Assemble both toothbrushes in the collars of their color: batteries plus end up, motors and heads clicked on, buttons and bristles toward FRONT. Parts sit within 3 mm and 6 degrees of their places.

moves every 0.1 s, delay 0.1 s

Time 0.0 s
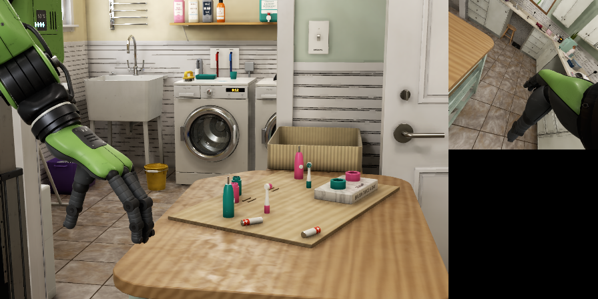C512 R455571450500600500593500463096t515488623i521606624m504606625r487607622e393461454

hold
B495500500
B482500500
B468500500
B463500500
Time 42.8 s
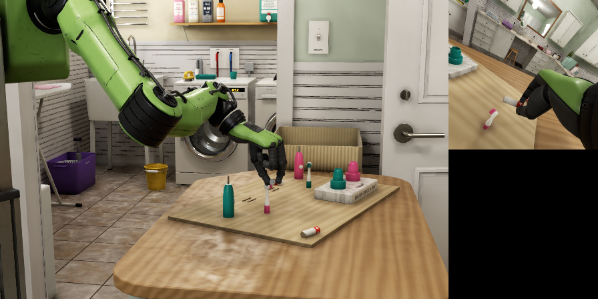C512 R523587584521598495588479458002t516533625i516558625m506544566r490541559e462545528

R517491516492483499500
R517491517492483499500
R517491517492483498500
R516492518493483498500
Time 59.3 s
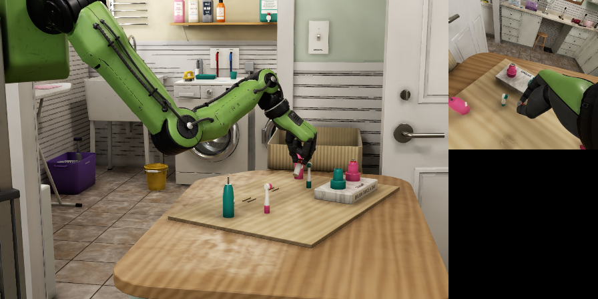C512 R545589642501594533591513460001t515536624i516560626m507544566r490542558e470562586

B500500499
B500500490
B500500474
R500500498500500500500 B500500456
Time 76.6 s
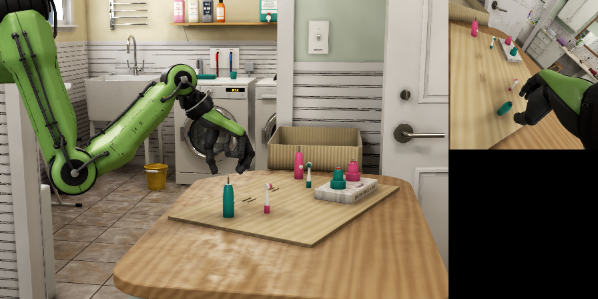C512 R497582586500600500599500516040t515519624i523574626m506574625r490540566e419576555

R500518504499497500500
R500527505499497500500
R501532507500496500500
R500533507500496500500
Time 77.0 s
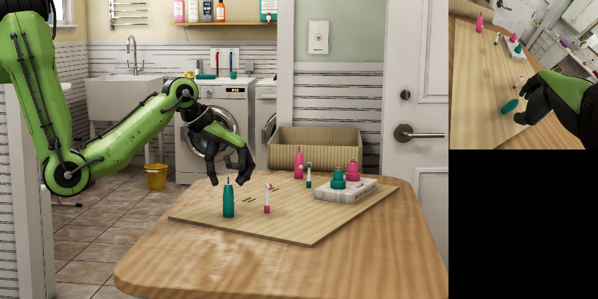C512 R498591587500600500598500520040t515519624i523574626m506574625r490540566e416577556

R500529507500497500500
R500523505500498500500
R500516504500498500500
R499508502
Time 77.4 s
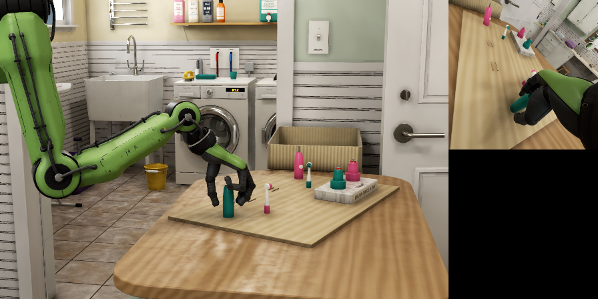C512 R498602590500600500597501524040t515519624i523574626m506574625r490540566e411578557

hold
hold
hold
Rt500505500i500495500m500496500
Rm500495500
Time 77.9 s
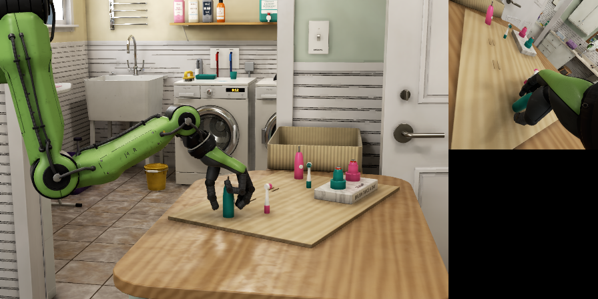C512 R498603590500600499597500525040t515519624i523574626m506574625r490540566e410578557

Rt500505500i500494500m500495500
Rt500505500i500494500m500495500
Rt500504500i500494500m500495500
Rt500504500i500494500m500495500
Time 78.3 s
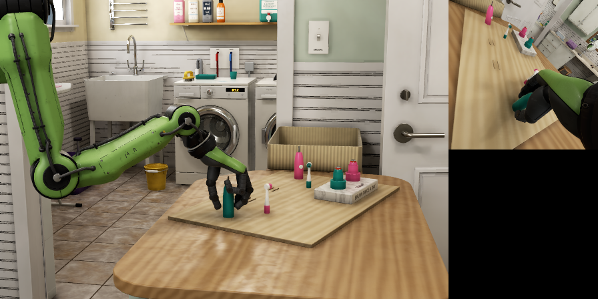C512 R498603590500600499597500525026t515526624i523566626m506568625r490540566e410578557

Rt500504500i500494500m500495500
Rt500505500i500499500m500495500
Rt500501499i500497499m500499499
Rt501512496i499492497m500495497r500500499
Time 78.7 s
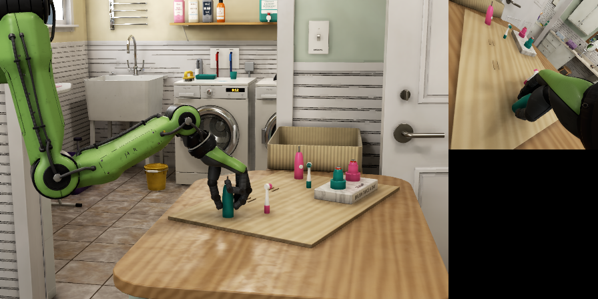C512 R498603590500600500597500525020t515528625i524564626m506564626r490540566e410578557

Rt502523492i498486495m499490495r500500497
Rt502522493i498488496
R500499500r500500497
R500491500i498488496r500500497
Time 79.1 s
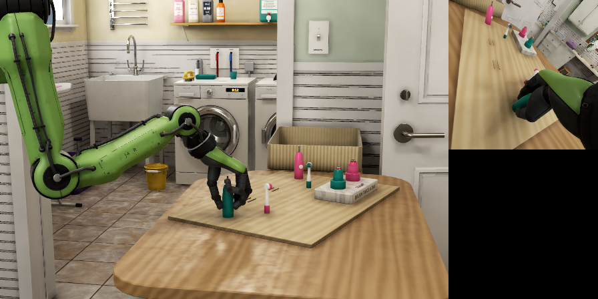C512 R498603590500600499597501525017t515530624i524562625m506563625r490540563e410578557

R500483499500501500500
R506478491500505500500r500500497
R513476482500510501500
R521477471499515501500r500501497
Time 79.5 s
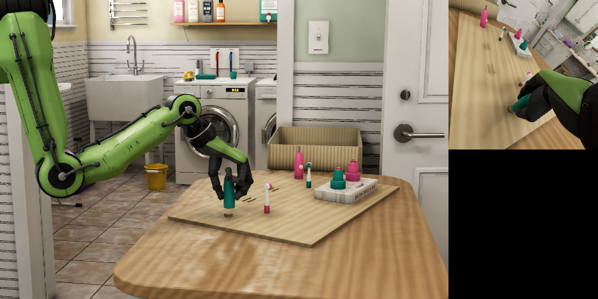C512 R499596587500600500598501520017t515530624i524562625m505563625r490540560e413578556

R526479462498517501500
R528481457497518500500
R528482456496518500500r500501499
R527483456496518500500
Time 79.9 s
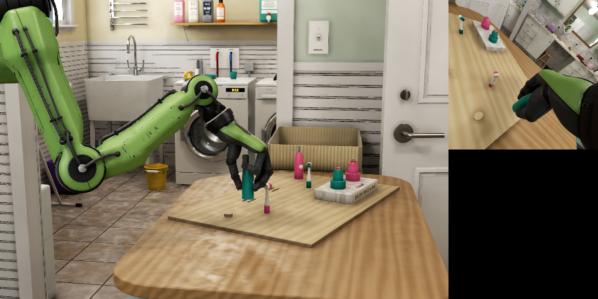C512 R509587571498600497600502495017t515530624i524562625m505563625r490541557e425573546

R527483456496518499500t502522492i498487496m500490496r500501499
R525484458497517499500t502520493i498488496m500491497r500501499
R522485461497515499500
R518488468498512499500
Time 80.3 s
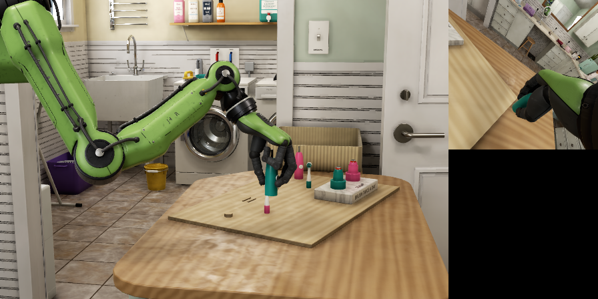C512 R520581553497600493595501469017t515530624i524562626m506563625r490543556e437566536

R514490475498509499500
R507494486499505500500
R502498495
hold
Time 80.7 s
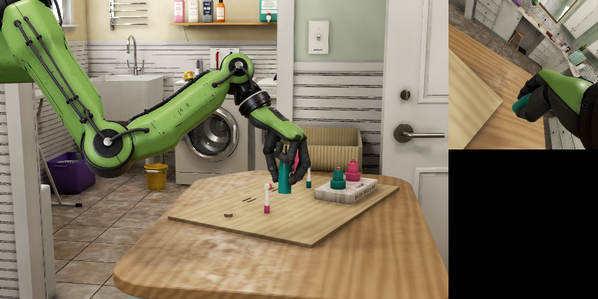C512 R525577544496600492591500459017t515530624i524562625m506563625r490543556e442561532

hold
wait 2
B500500503
B500500512
B500500524
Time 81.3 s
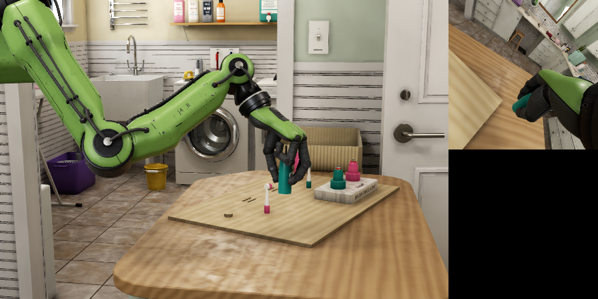C512 R525577544496600491591500459017t515530624i524562625m506563625r490543556e442561532

B500500537
R500499502 B500500549
B500500559
B500500566
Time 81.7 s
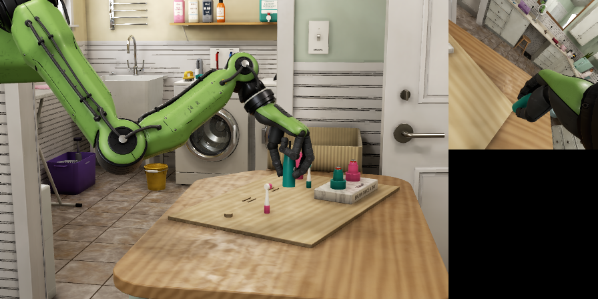C512 R529577561497600491595500469017t515530624i524562625m506563625r490543556e448561540

R500500501 B500500572
B499500575
B499500577
B499500577
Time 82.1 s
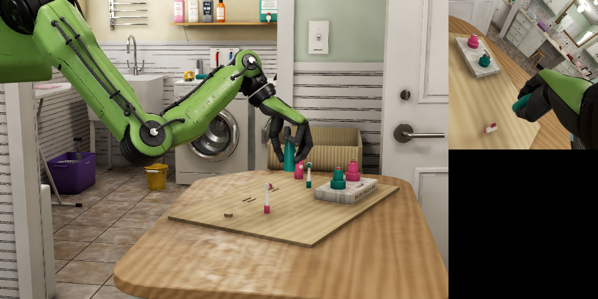C512 R532577596499600491599500489017t515530624i524562625m506563625r490543556e458561558

B499500575
B499500570
B499500563
B499500553
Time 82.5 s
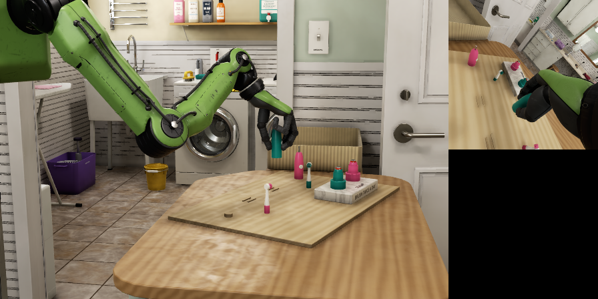C512 R527577632501600491599500511017t515530624i524562625m506563625r490543556e463561579

B499500542
R500500499 B499500531
R500500499 B499501519
R500500499
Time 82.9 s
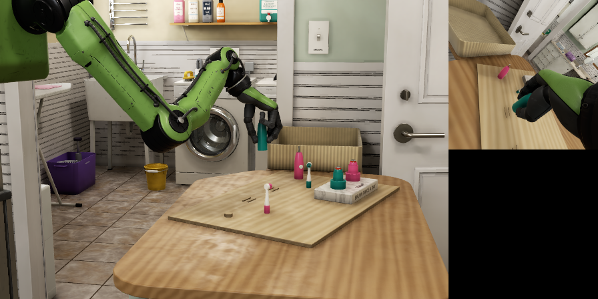C512 R521577653502600491597500525017t515530624i524562625m506563625r490543556e464561592

R500499499
hold
hold
hold
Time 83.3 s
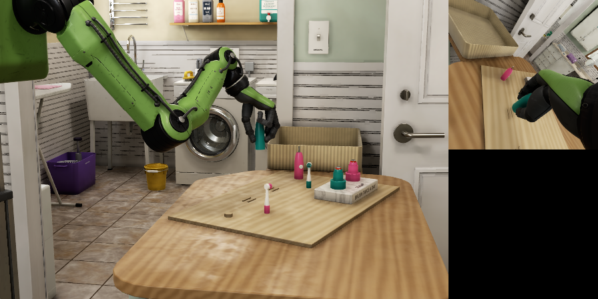C512 R520577654503600491597500526017t515530624i524562625m506563625r490543556e464561593

B500500500
R500503500e500503500
R500510500e500510500
R500519500e500518499
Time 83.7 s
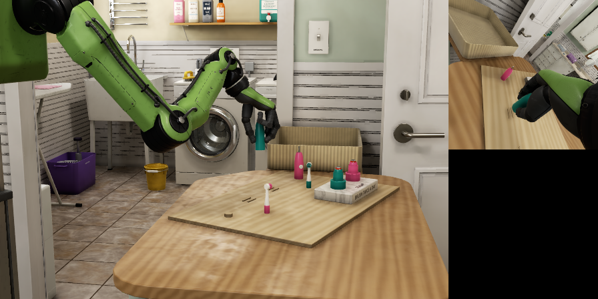C512 R520578654503600491597500526017t515530624i524562625m506563625r490543556e464561593

R500524500e499522499
R500524500e499522499
R500522500e499521500
R499520500e500521500
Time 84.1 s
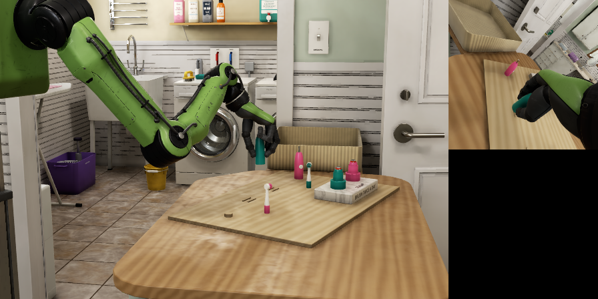C512 R520588654503600491597500526017t515530624i524562625m506563625r490543556e463570592

R499517500e501520501
R500510500e502516502
hold
hold
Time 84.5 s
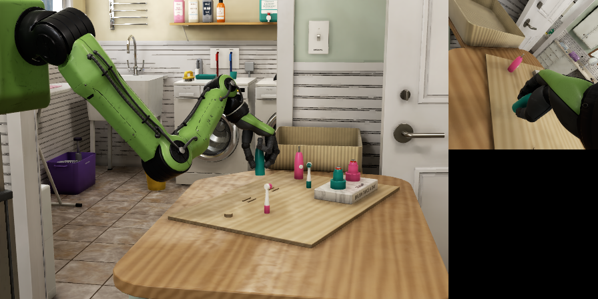C512 R520595654503600491597500526017t515530624i524562625m506563625r490543556e464578592

hold
hold
hold
R510496496500504500500
R521491491500508499500
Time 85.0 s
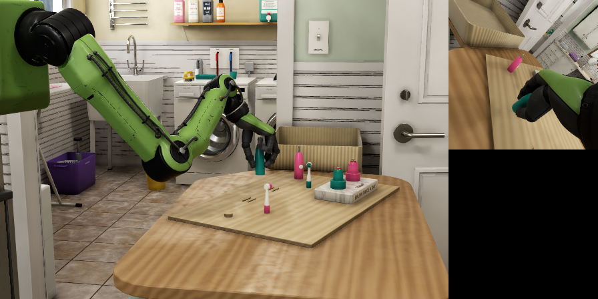C512 R520594654503600491597500526017t515530624i524562625m506563625r490543556e464578593

R532487486500512499500
R539486482500515499500
R544484479500516498500
R545482477501517498500
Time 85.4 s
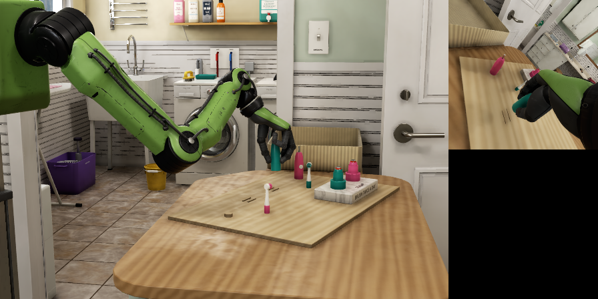C512 R532590649502600490600499509017t515530624i524562625m506563625r490543556e471572593

R545482475502517499500t502522492i497485495m500489495
R544483474502517499500t502525490i497484494m500487494
R542485473503516499500t503528488i497483493m500486493
R538488475504515499500t503528489m500487494
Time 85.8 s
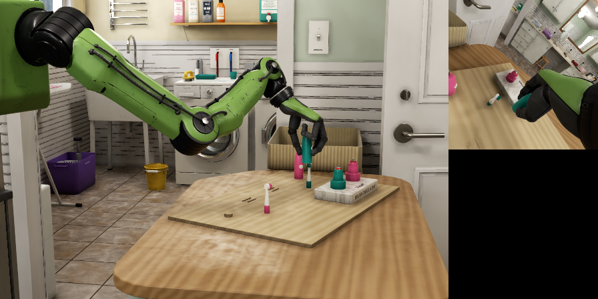C512 R551582638501600492599497484017t515530624i523562625m506563625r490543556e480561594

R530494479504513500500
R522500483503511500500
R514505489503508500500
R508506493502505500500
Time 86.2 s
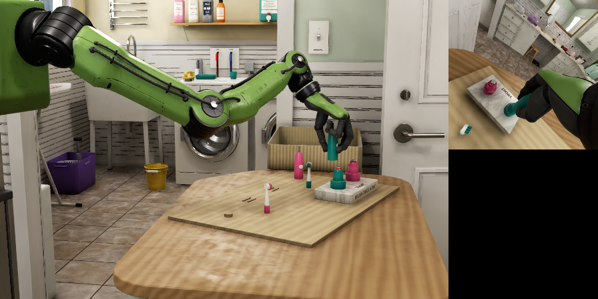C512 R564580629500600497594499465017t515530624i523561625m507563625r490543556e485553594

hold
R500501499500501500500
hold
hold
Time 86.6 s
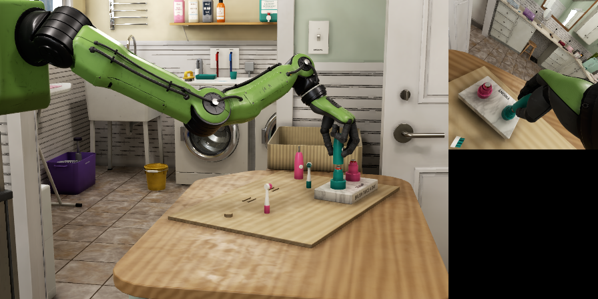C512 R567582627499600499592500460017t515530624i523561625m507563625r490543556e486552594

hold
R500503500
R501506500
R500506500500501500500
R500505500
